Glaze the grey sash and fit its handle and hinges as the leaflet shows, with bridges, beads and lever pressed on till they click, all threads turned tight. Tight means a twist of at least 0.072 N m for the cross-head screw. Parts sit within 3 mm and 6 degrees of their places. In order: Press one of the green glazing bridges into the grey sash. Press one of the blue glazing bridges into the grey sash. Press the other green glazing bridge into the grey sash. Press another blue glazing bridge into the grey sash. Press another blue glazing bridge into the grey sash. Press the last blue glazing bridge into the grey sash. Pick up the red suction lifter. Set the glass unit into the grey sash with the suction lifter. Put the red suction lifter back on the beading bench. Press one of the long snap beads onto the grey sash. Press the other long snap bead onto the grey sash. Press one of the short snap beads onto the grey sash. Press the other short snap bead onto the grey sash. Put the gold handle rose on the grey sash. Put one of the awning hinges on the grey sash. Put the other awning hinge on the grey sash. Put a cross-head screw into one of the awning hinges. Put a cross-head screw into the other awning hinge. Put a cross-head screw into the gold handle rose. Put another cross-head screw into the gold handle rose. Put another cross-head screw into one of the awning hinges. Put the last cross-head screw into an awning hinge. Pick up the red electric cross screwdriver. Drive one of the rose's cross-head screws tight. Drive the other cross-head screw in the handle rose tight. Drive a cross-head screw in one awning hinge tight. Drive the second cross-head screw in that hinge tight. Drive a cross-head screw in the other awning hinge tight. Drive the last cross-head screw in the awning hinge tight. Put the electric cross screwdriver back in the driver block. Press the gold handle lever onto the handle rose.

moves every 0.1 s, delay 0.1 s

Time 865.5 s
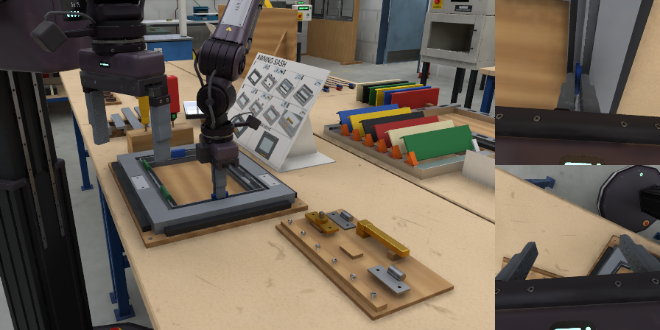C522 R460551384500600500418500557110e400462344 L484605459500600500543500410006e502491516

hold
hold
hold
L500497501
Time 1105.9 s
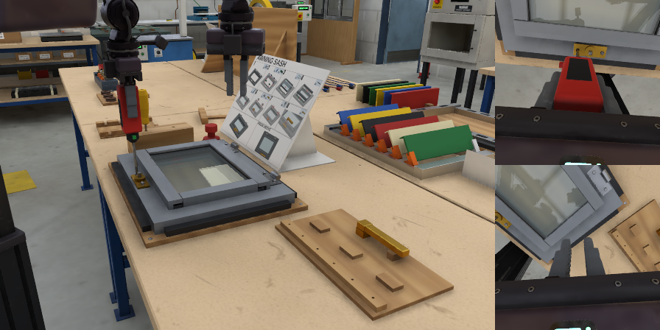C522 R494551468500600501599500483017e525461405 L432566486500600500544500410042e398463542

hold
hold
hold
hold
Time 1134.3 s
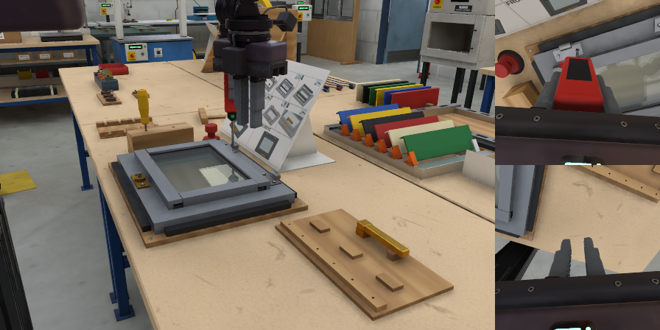C522 R500551414500600501577500436017e496461344 L489565531500600501506501400042e429458551

hold
hold
hold
hold
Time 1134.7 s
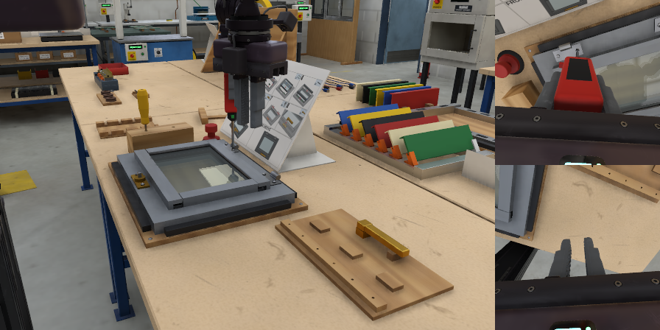C522 R500551414500600501577500436017e496461344 L489566531499600501506501400042e429458551

hold
hold
hold
hold
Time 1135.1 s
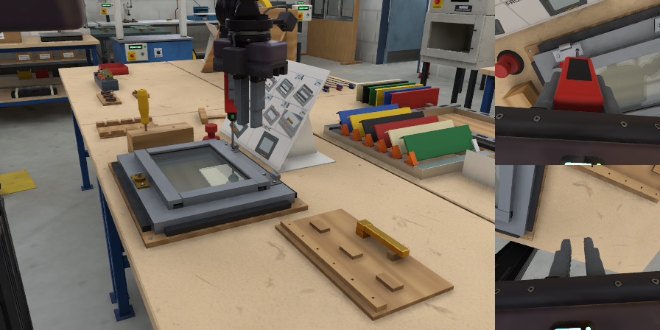C522 R500551414500600501577500436017e496461344 L489566531499600501506501400042e429458552

hold
hold
hold
hold
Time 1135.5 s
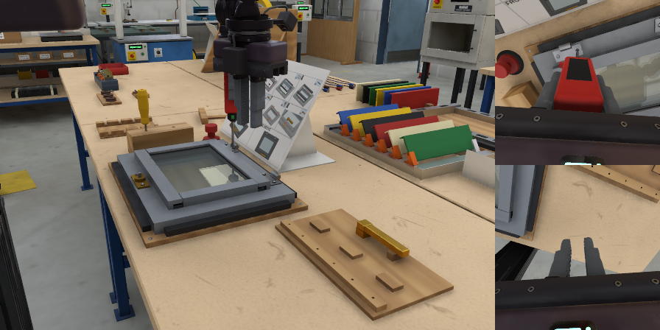C522 R500551414500600501577500436017e496461344 L489566531500600500506501400042e429458552

hold
hold
hold
hold
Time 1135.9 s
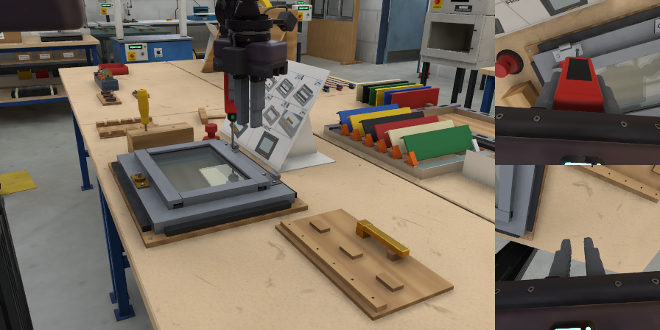C522 R500551414500600501577500436017e496461344 L489566531500600500507500400042e429458552

hold
hold
hold
L498503500500500500500
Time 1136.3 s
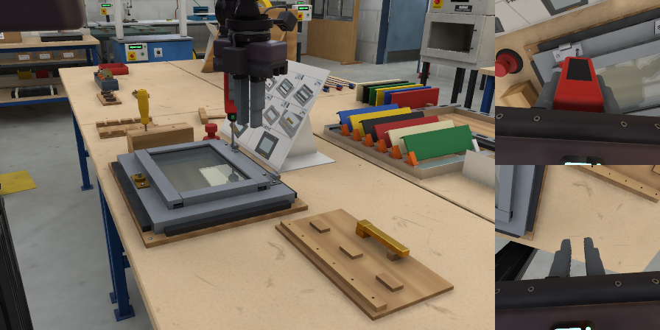C522 R500551414500600501577500436017e496461344 L489566531500600500508500400042e429458552

L498500500500497500500
L498498500500497499500
L498494500
L498488500
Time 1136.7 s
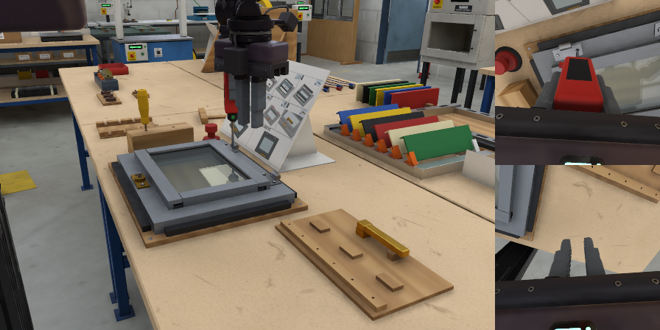C522 R501551414500600501577500436017e496461344 L489566531500600500511500401042e428458552

L498482500500500500500
L495481505
L493483512500501500500
L490491520500502500500
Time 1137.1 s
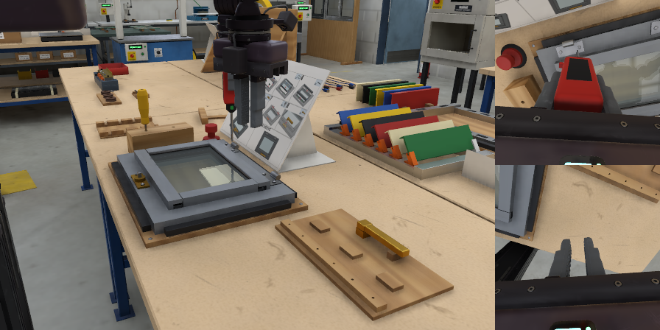C522 R500551414500600501577500436017e496461343 L488559533500600500511500401042e426455553

L487500525500502500500
L489507520500502500500e490509507
L493508512e497513504
L496505505e501507501
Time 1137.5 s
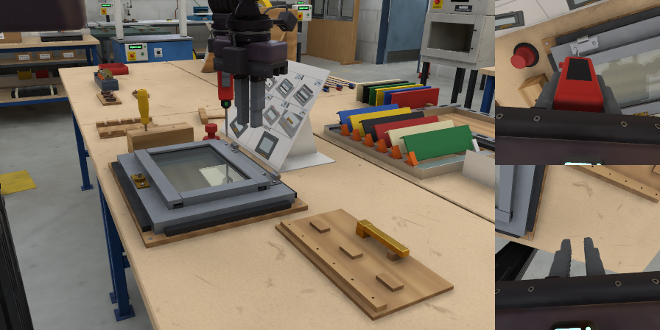C522 R500551414500600501577500436017e496461343 L484560542500600500508500400042e419456557

hold
hold
hold
L499502499
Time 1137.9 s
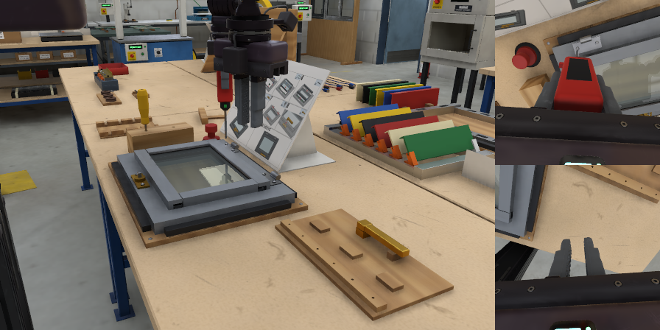C522 R500551414500600501577500436017e496461343 L484561542500600500508500400042e419457557

L499506499
L499506500
L499504500
L499503499
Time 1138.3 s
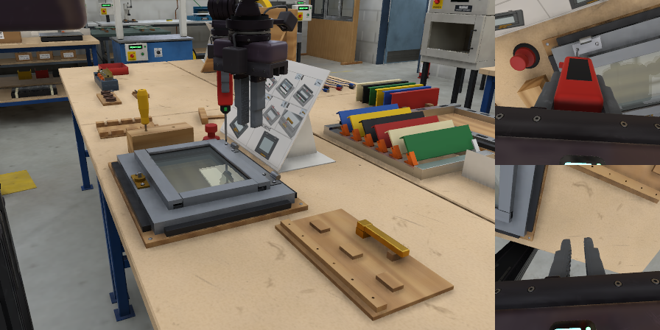C522 R500551414500600501577500436017e496461343 L484564542500600500508500400042e420459557

L499503499
L499503499
L498503499
L498505500
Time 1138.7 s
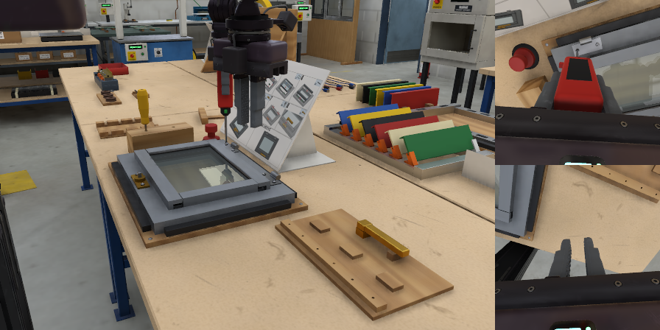C522 R500551414500600501577500436017e496461343 L484565542500600501508501400042e420459557

L498506500
L499507500
L499507500
hold
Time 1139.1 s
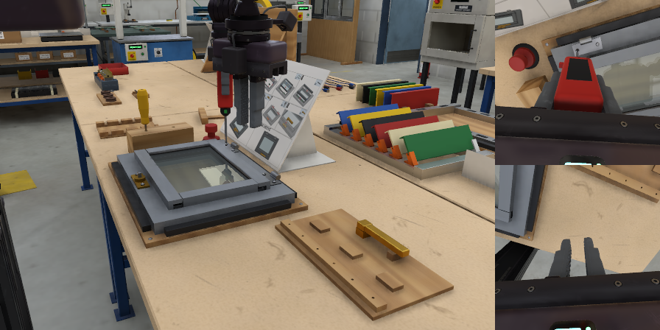C522 R500551414500600501577500436017e496461344 L484565542499600501508501400042e421460557

L498507500499500499500
L498508500
hold
hold
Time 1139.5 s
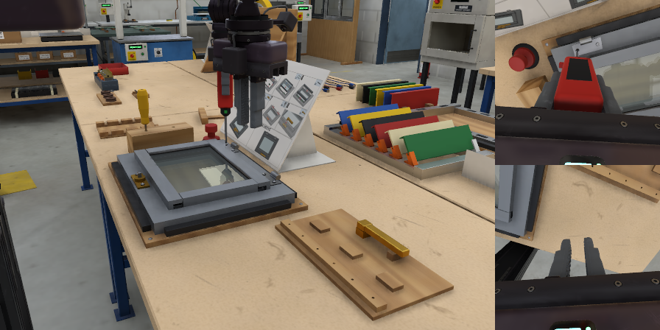C522 R500551414500600501577500436017e496461344 L484565542499600501508501400042e421460557

hold
L498508500
hold
L498508500
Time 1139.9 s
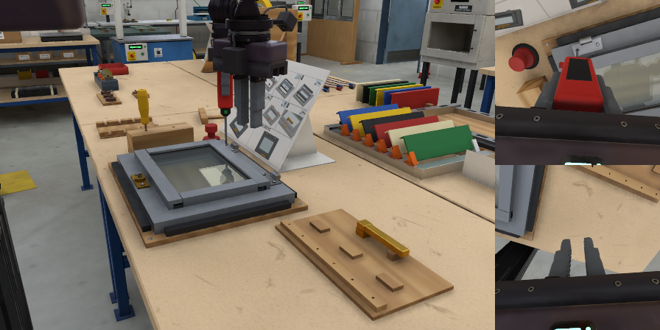C522 R500551414500600501577500436017e496461344 L484566542499600501508501400042e421460557

hold
hold
hold
hold
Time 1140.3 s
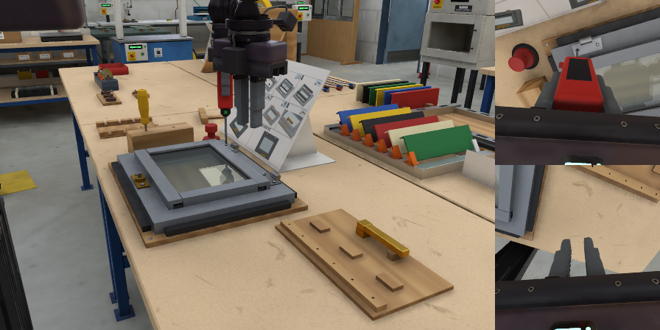C522 R500551414500600501577500436017e496461344 L484566542499600501508501400042e421460557

hold
hold
hold
hold
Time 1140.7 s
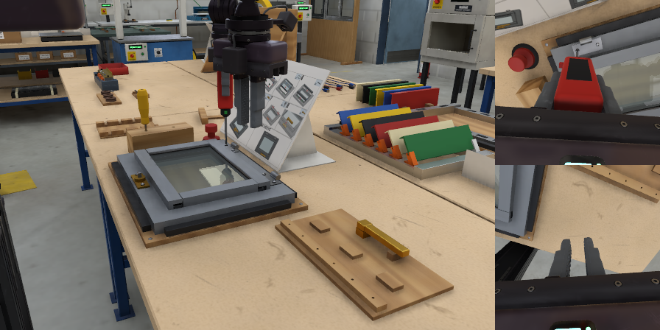C522 R500551414500600501577500436017e496461344 L484566542499600501508501400042e421460557

hold
hold
hold
hold
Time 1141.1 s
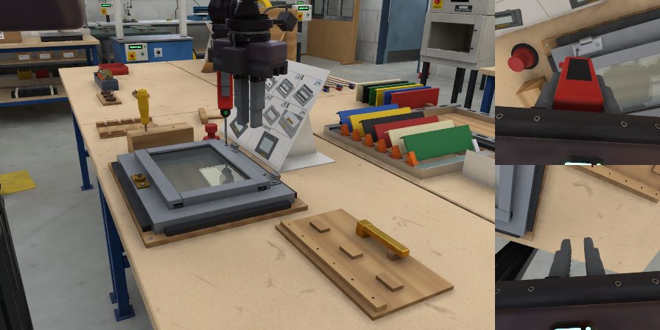C522 R500551414500600501577500436017e496461344 L484566542500600500509501400042e421460557

hold
hold
hold
hold
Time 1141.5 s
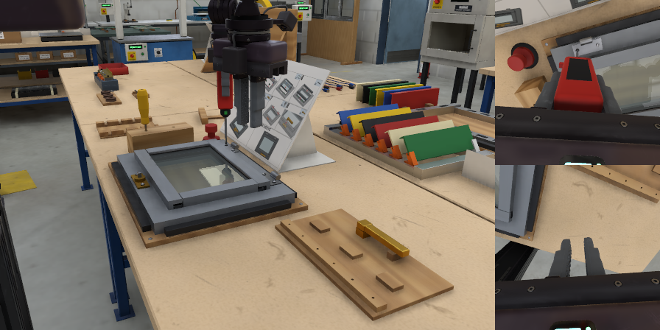C522 R500551414500600501577500436017e496461344 L484566542500600500510500400042e421460557

hold
hold
L499503500499499499500
L498500500499496499500
L499498499
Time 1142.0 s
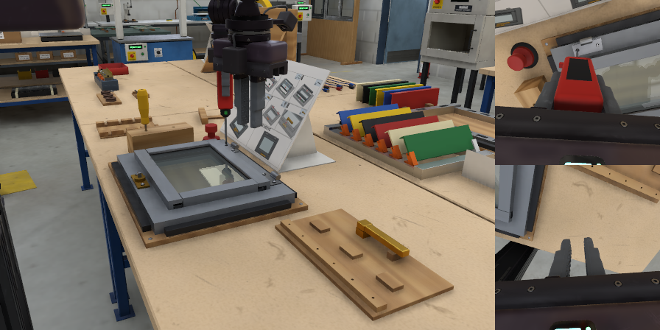C522 R500551414500600501577500436017e496461344 L484566542500600500511500401042e421460557

L499495499
L499488499
L498480499500499500500
L493475502501498500500
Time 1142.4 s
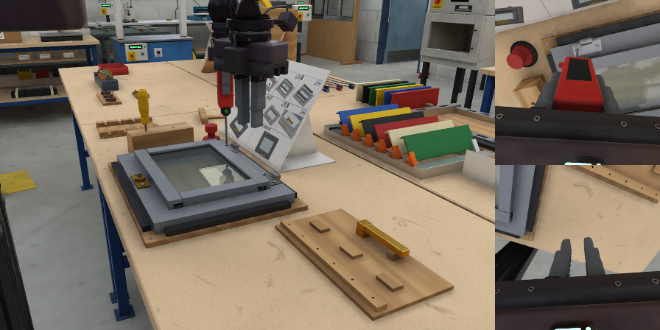C522 R500551414500600501577500436017e496461343 L484564542500600499513499401042e419460557

L486473506500496500500
L475477512500493500500
L464484519500490500500
L454488524500489500500e454499511
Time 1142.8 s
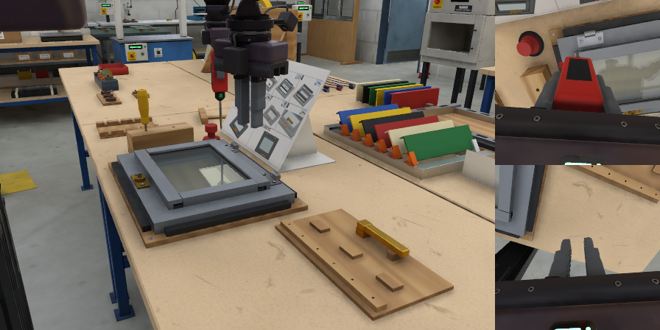C522 R500551414500600501577500436017e496461343 L478554545500600500520500402042e410456560

L448490527500490500500e450502508
L446493527500490501500
L449496526500490501500
L458499521500492500500
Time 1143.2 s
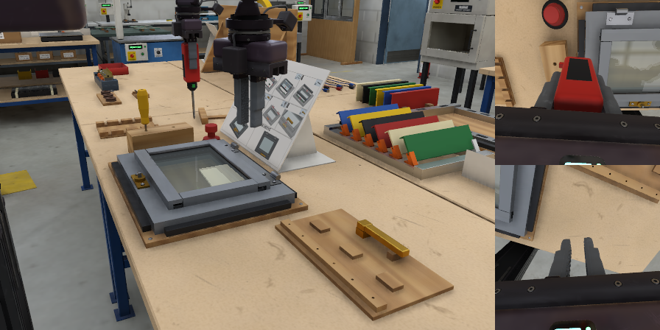C522 R500550414500600501577500436017e496461343 L456550557501600500536500407042e386458564

L469502515500493500500
L482506509
L492510503500499501500
L497507500
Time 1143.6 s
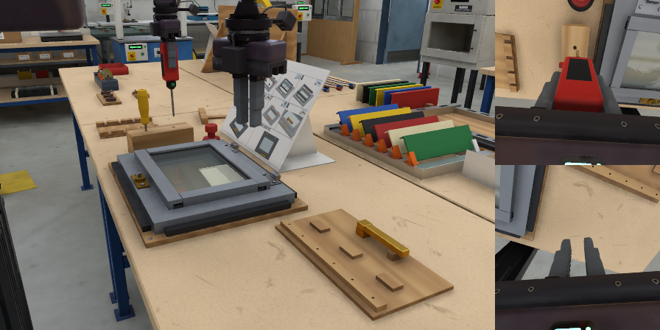C522 R500550415500600501577500436017e496461344 L442551564501600500545499411042e371464563

L499501499
hold
hold
hold
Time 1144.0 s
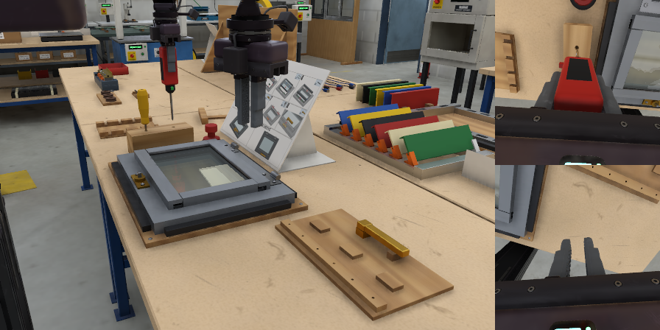C522 R500551415500600501577500436017e496461344 L442554565500600500545500411042e371464563

hold
L500498498
hold
hold
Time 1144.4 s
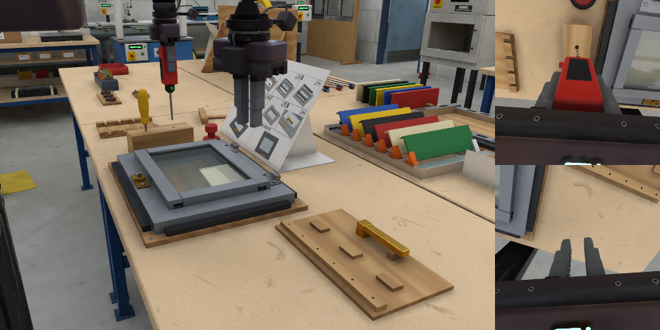C522 R500550415500600501577500436017e496461344 L441554565500600500545500411042e371464563

hold
L499507500
L500516501501500500500
L500517500
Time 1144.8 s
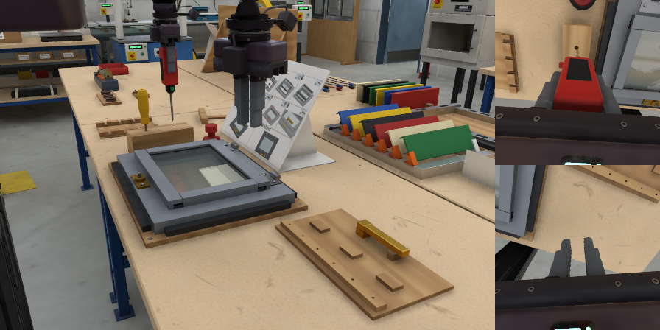C522 R500551414500600501577500436017e496461344 L442555565500600500545500411042e371464563

L500515499
L499521499e508506502
L498527499e508512503
L499526499e508511503
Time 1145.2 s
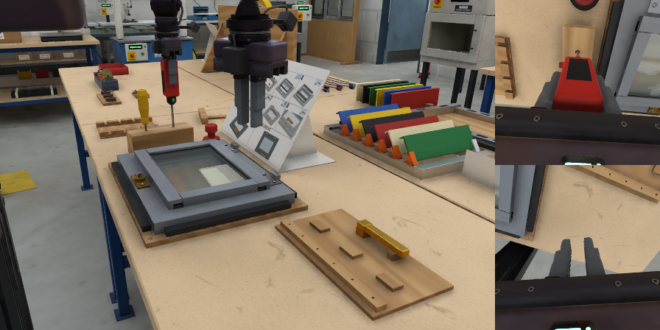C522 R500551415500600501577500436017e496461344 L442564565500600500545500411042e374466564

L499521499
L499512499
L499505498
hold
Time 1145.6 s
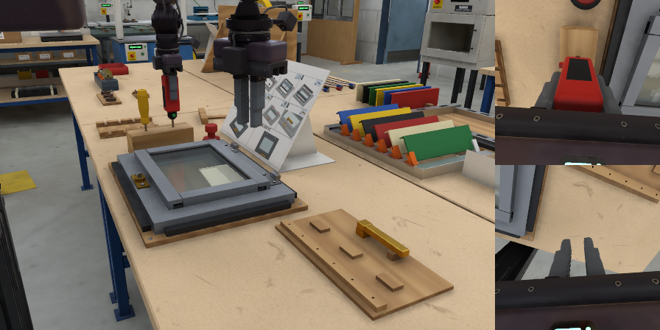C522 R500551415500600501577500436017e496461344 L442575565500600500545500411042e377469564

hold
hold
L499500499500500500516
hold
hold
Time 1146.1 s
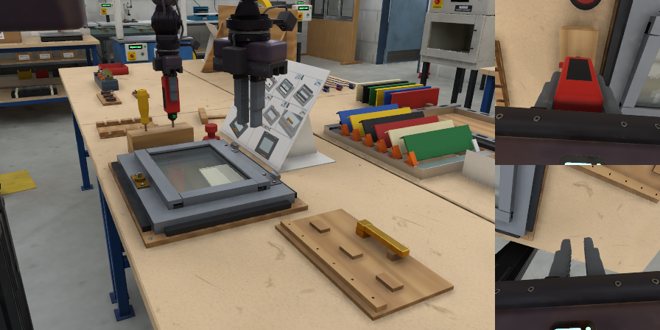C522 R500551414500600501577500436017e496461344 L442575565500600501545501411042e377469564

hold
hold
hold
L499496499
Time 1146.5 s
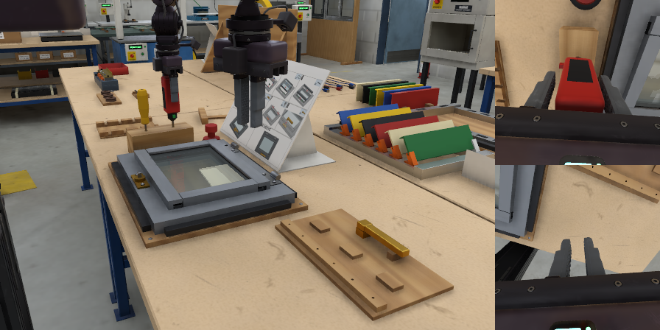C522 R500551414500600501577500436017e496461344 L442575565500600501545500411058e377469564

L499485499
L499471499
L499456499
L500449498
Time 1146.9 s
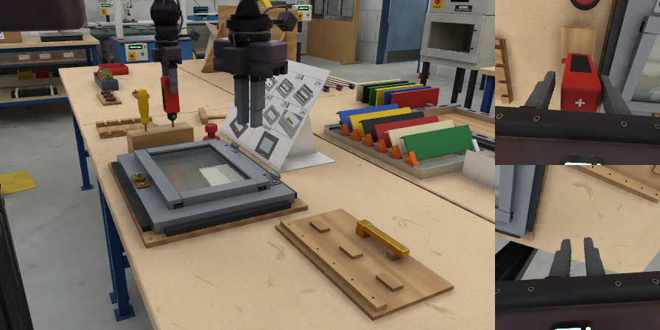C522 R500551414500600501577500436017e496461344 L442566565500600501545500411058e374469564

L501459492
L502474485
L506485473
L509492462
